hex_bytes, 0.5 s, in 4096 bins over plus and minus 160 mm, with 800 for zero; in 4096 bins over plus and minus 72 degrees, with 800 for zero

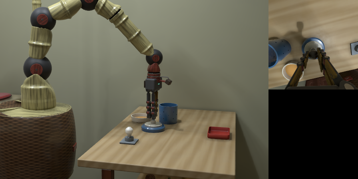R 96 441 1846, 0 100 0, -47 0 -88, 32. Camera 1404, 0 17 99, 100 0 0

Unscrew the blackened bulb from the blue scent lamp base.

7FE8047FD7FE7FF5CAA30
